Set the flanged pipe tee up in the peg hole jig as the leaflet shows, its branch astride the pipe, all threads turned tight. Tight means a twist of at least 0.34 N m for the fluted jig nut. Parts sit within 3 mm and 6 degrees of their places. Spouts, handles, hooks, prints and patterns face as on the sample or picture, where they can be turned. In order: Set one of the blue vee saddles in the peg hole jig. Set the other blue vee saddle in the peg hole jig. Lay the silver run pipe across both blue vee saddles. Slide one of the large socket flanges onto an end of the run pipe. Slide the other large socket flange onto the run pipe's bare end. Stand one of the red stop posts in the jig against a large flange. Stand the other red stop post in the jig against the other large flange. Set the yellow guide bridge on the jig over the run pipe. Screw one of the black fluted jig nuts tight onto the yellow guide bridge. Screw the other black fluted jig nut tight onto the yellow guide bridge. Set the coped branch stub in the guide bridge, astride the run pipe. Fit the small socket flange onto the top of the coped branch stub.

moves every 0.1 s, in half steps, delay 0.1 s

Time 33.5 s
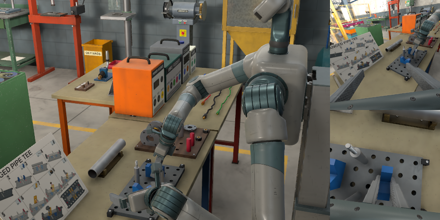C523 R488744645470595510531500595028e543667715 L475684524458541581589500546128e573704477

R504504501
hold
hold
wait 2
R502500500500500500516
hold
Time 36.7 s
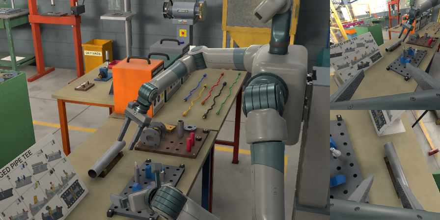C523 R453719671458590487431478569068e544635732 L475684524458541581589500546128e573704477

R456488537509454506500
R456488537509454506500
R459492536509456506500
R462498530507460504500
R475510521505472503500
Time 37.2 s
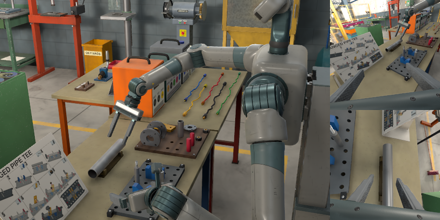C523 R443717679460589479413471540068e542632732 L475684524458541581589500546128e573704477

R487518511503484503500
R497516505
hold
hold
R504498501500500500500
hold
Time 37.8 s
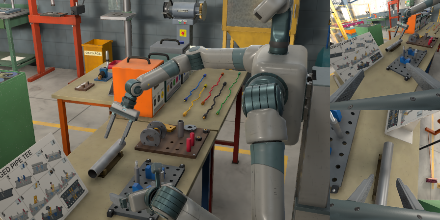C523 R440720681461589476410469530068e541635730 L475684524458541581589500546128e573704477

hold
R499510504
R495522505
R488544506
R482558506e478534470
R480568508502500500500
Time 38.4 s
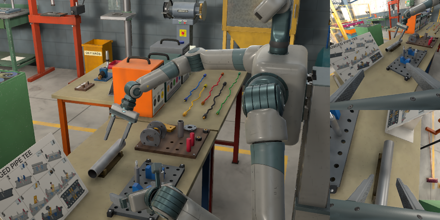C523 R438725682462589476410469530068e539639727 L475684524458541581589500546128e573704477

R479570510
R482564508
R484558508
R488546506
R493536504
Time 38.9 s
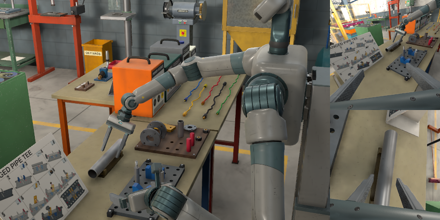C523 R433740683462590477410469530068e535648720 L475684524458541581589500546128e573704477

R495518503
hold
hold
hold
R502498500500500500460
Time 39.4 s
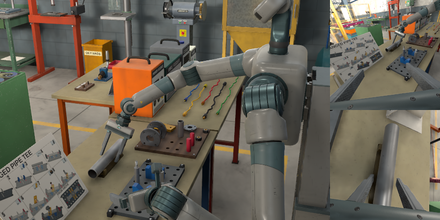C523 R432743684462589477410469530068e535649718 L475684524458541581589500546128e573704477

R502498500500500500460
R502498500500500500460
R502498500500500500490
R502498500500500500490
R502498500500500500490
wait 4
R502484500
R502466500
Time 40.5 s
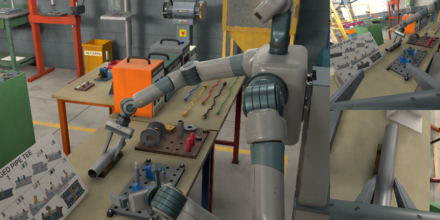C523 R432744684462590477410469530048e534649718 L475684524458541581589500546128e573704477

R502432500
R505398495
R528380476496500499500
R551386450495500495500
R573408427494498490500
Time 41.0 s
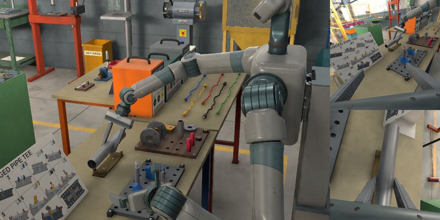C523 R436726681463590477409471530048e537638725 L475683524458541581589500546128e573704477

R585432411493498486500e504450517
R590446404491498486500
R593452401491500486500
R595454401493500484500
R595454401493500484500
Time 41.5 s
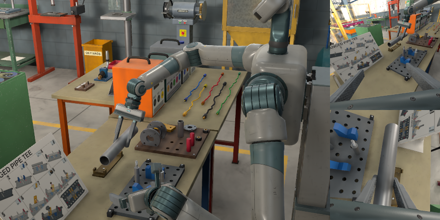C523 R455715660473593474407482531048e538628728 L475684524459541581589500546128e573704477

R596454399493498484500
R596458399491498486500e486480489
R598468398491498486500e483490484
R595484401491498486500e480500479
R584522413493498486500e479524475
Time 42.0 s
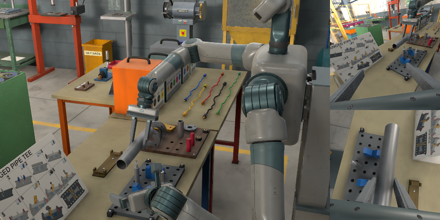C523 R473708641483594471405493532048e536624726 L475684524458541581589500546128e573704477

R565562433494500488500e482546473
R542592461e488562474
R521598482e496568481
R509578496e501552488
R506552501e504540493
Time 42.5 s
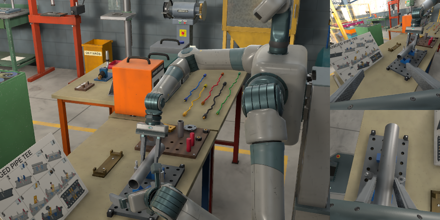C523 R484727629490594469405500532048e532636720 L475684524459541581589500546128e573704477

R504520501e503520497
Re502506500
hold
hold
hold
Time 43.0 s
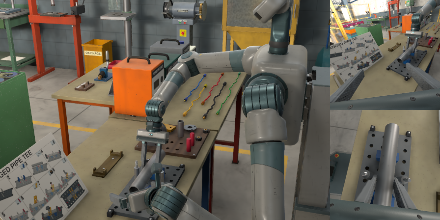C523 R484730629490594469405500532048e532639719 L475684524458541581589500546128e573704477

R501492502498500501500
hold
R503494503496500501500
R504498501
R504500501
R504502501498500501500
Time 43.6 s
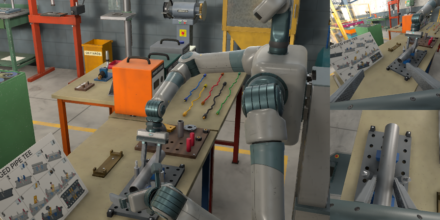C523 R484731629490594467405500532048e533640720 L475684524458541581589500546128e573704477

R504504501
R504504501498500501500
R504504501
R504502501
R504504501
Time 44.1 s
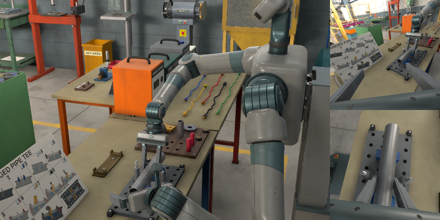C523 R484734629489594467405500532048e533641720 L475684524458541581589500546128e573704477

R504502501
R504500501
hold
hold
hold
hold
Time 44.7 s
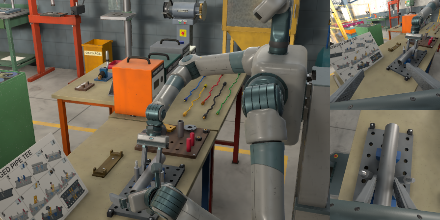C523 R484735629489594467405500531048e533642719 L475684524458541581589500546128e573704477

R502500500498500501510
hold
hold
hold
R503494503
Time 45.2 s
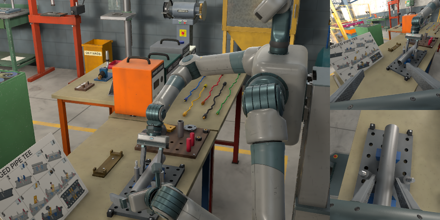C523 R484735629489594466405500531058e534643720 L476684524458541581589500546128e573704477

R504480501
R504456501
R502430500e492452506
R502408511500504500500
R500396525500512500500
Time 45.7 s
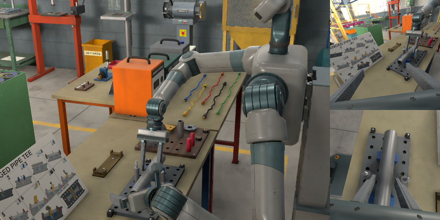C523 R484725630488593466405500532058e533636722 L475684524458541581589500546128e573704477

R502406546500522500500
R500432570500532500500
R498462586500540500500
R496484594500544500500
R496494594500544500500e555492548
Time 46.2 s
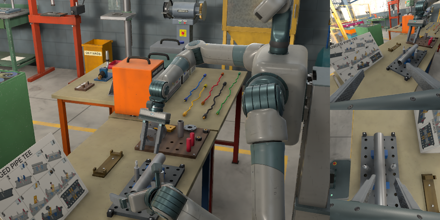C523 R483711642481593470414499551058e540628730 L475684524458541581589500546128e573704477

R498500594500544500500e553492543
R498502594500544502500
R498502594500544502500
R498504594500544502500
R498502594500546500500
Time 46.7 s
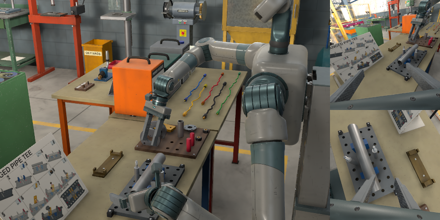C523 R482712665471593478439500579058e555627742 L475684524458541581589500546128e573704477

R500504595500546500476
R500502597500546502500e547500526
R500504597500544502500
R500502597501544502500
R500502595502544500500
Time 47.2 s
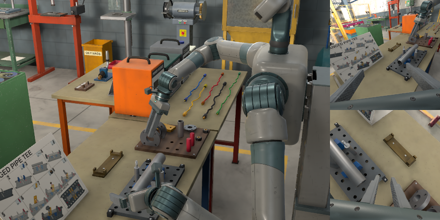C523 R481713684465593488466500594034e564628747 L475684524458541581589500546128e573704477

R500502595502544500500
R500502595500544502500e532498514
R500504595500544502500
R502502595500546502500
R502502595500546500500
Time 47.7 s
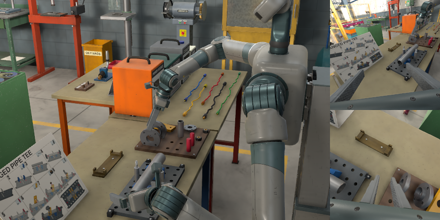C523 R481714705462593500500500600034e573628751 L475684524458541581589500546128e573704477

R501504593500544500500
R501508584500540502500
R503514566501530502500
R503522542502518500500
R502520519502508500500e493506496
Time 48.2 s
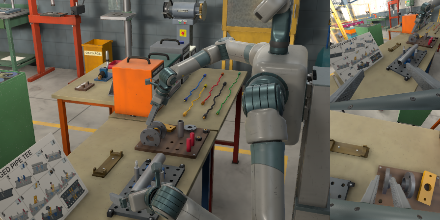C523 R480716724464592511530500595034e578630753 L475683524458541581589500546128e573704477

hold
R502502500
hold
hold
hold
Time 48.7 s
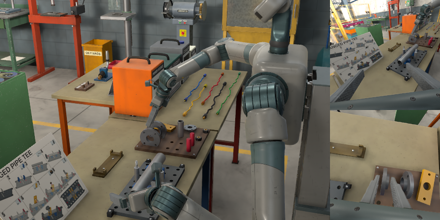C523 R480718725464592512531500595034e578630753 L476684524458541581589500546128e573704477

R502508499
R502518499
R502534499499502498500
R500544498
R502544499
R502534499
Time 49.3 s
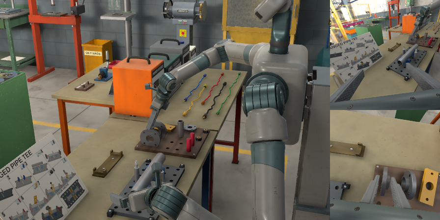C523 R480723725465593512532500595034e577632752 L476683524458541581589500546128e573704477

R502516499
R502506499
hold
hold
R502498500500500500466
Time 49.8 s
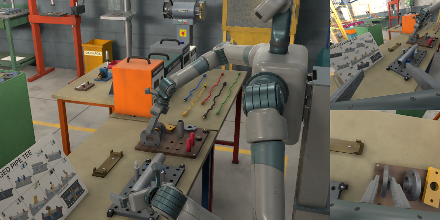C523 R481728725465593512532500595034e576635751 L476683524458541581589500546128e573704477

hold
hold
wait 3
R502484500
R502468500
R500434500e504468507
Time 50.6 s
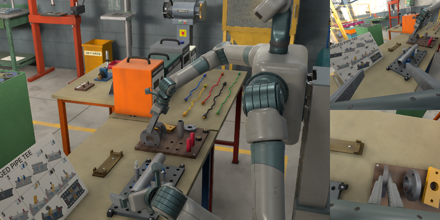C523 R481728725465593512532500595014e576634751 L475684524458541581589500546128e573704477

R499402496501500502500e506452510
R501380480
R498378454
R494396422
R490424395e445474481
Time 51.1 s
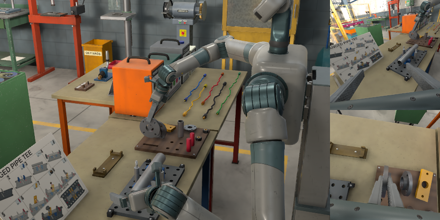C523 R481708721465593512532500595014e576625752 L476683524458541581589500546128e573704477

R488448376e427484470
R488462368e420492465
R488470366e414496457
R488472366e409498450
R490474368e407496443
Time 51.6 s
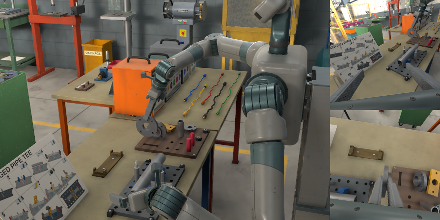C523 R477699694465593512532500595014e558623744 L475683524458541581589500546128e573704477

R490474366e406498437
R490474366e404496428
R490472366e407500423
R490474368e409496417 Le494502507
R490472368e412492412
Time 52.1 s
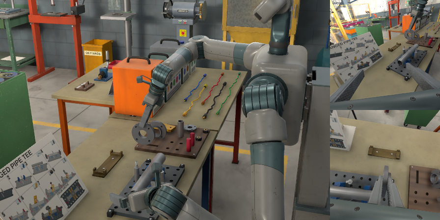C523 R475694664465593512532499595014e537622728 L475683524458541581589500546128e573704477

R491476371e414494402
R491472371e419494397
R490472368e425492392
R492474369e430492387
R492474369e438492389
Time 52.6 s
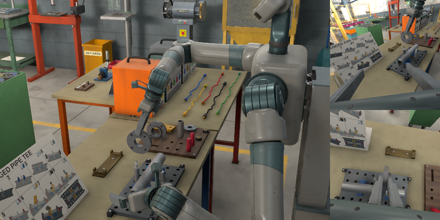C523 R472690638465593512532499595014e523621710 L475684524458541581589500546128e573705477

R491474371e445494386
R491474371e450494379
R491476371e457490379
R491488371e463494376
R493504373
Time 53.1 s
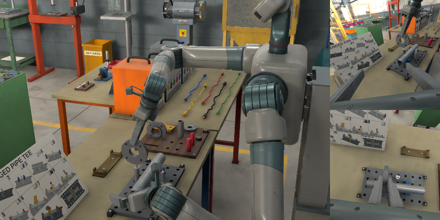C523 R469686606465593512532500595014e509619678 L475684524458541581589500546128e573705477

R493530383
R495558400499498504500
R499590434
R500610463
R503616488
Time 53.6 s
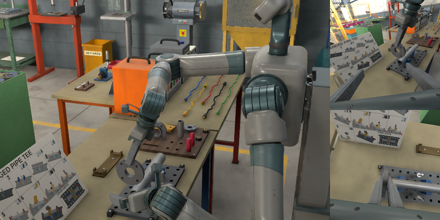C523 R467696584464593512532500595014e506626660 L475684524458541581589500546128e572705477

R504608499
R505580503
R505552503
R506524501500500500500
hold
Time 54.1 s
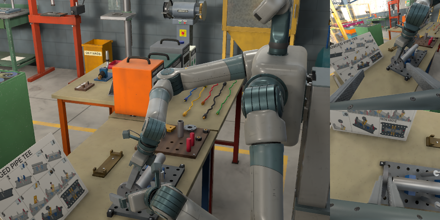C523 R467719582464593512532500595014e508640656 L475684524458541581589500546128e572705477

hold
R503492503
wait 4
R503492503
hold
hold
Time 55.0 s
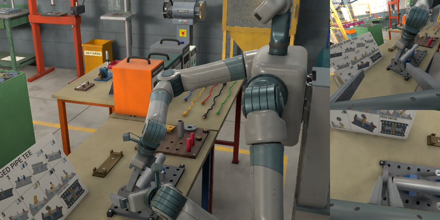C523 R467719583464593512532500595014e508641657 L475684524458541581589500546128e572705477

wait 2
R505496503
R505500505500500500500
R507504506
R506504508
R506504508
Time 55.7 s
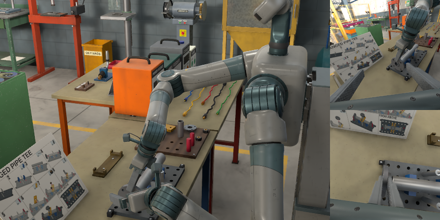C523 R468721583465593512532500595014e508642657 L475684524458541581589500546128e572705477

R506502510502500500500
R507500512
R507496514
R509494514
R509492514
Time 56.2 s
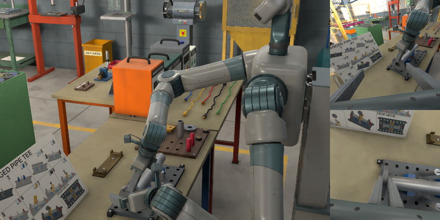C523 R468722585465593512532499595014e509642659 L475684524458541581589500546128e572705477

R509492514
R508492516
R507492514
R507492514
R507492514
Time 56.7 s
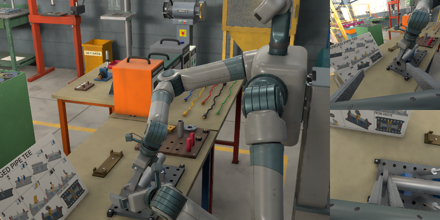C523 R469722589465593512532500595014e509642662 L475684524458541581589500546128e572705477

R507492514
R507492514
R507492512
hold
hold
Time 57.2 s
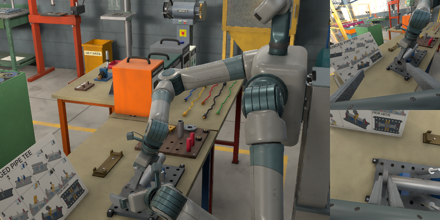C523 R470722591465593512532500595014e509642665 L475684524458541581589500546128e572705477

hold
hold
R503496505500500500516
hold
hold
hold
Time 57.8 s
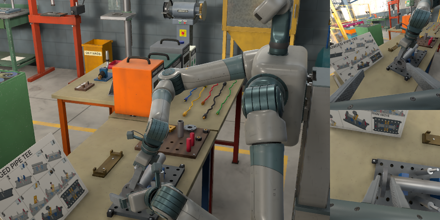C523 R470722591464593511532500595030e509642666 L476683524458541581589500546128e572705477

R502494500e498492491
R502480500e497482497
R504458509
R506440526
R509438558
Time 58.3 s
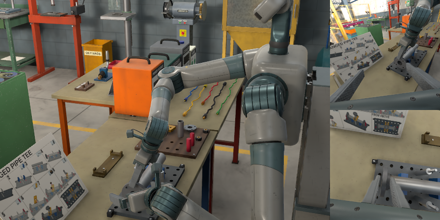C523 R470718592465593512532500595030e509638667 L475684524458541581589500546128e573705477

R511456593
R515480621500502498500
R518496634e532484616
R520500634
R520502634
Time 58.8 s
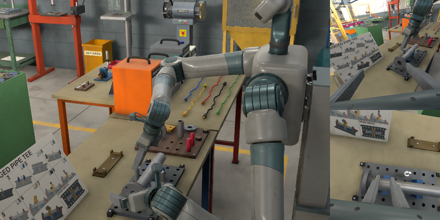C523 R472711611465593512532500595030e512633685 L475684524458541581589500546128e573705477

R520500632
R520500634e562486613
R520500634500500498500e567480610
R518502634
R520502634
